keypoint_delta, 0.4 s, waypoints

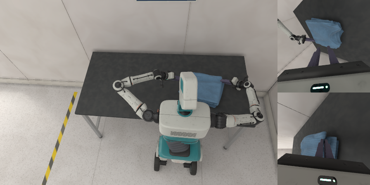R 607 1673 1074, -55 58 60, 57 79 -24, 6. L 199 1479 990, 71 66 24, -70 64 31, 32. Base. Camera 2553, -8 86 51, 100 9 0

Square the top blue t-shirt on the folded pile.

R516500494502505498497497500 L500500500 B500500500
